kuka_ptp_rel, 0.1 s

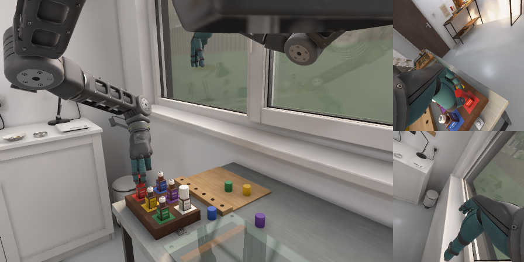R joints 58 8 -43 79 20 -90 39, 672 -45 421, 0 0 -100, 100 1 0, 96, tips 15 -12 123, 21 106 124, 4 106 125, -13 107 122. L joints 51 34 -84 73 87 -94 -142, 406 226 95, 0 -1 -100, 100 -1 0, 17, tips 16 -32 123, 24 -64 125, 5 -63 125, -10 -44 55. Torso joints 492. Camera -325 234 432, 93 -25 -27, -26 -96 -3

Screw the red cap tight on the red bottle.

R: PTP_REL {A1 0.04, A2 -0.04, A3 0.00, A4 -0.10, A5 -0.01, A6 0.06, A7 -0.01}
L: PTP_REL {A1 0.68, A2 -0.80, A3 -1.42, A4 0.49, A5 -2.20, A6 -1.21, A7 -3.83}
L: GRIP(2.3)
L: SET_index({index_x -0.1, index_y 1.0, index_z 0.0})
